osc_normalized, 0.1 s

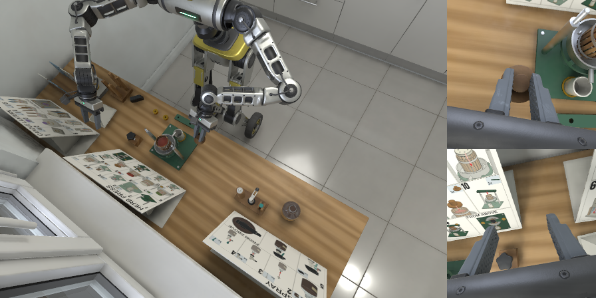R 630 -221 232, 57 0 -82, 0 -100 0, 62. L 454 197 162, 57 -9 -82, -16 -99 0, 21. Base. Camera 699 616 1128, -24 -29 -93, -51 85 -13

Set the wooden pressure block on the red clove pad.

[0.000, 0.000, 0.000, 0.000, 0.000, 0.000, -0.12, 0.037, -0.144, 0.020, 0.001, 0.000, -0.048, 0.71, 0.000, 0.000, 0.000]
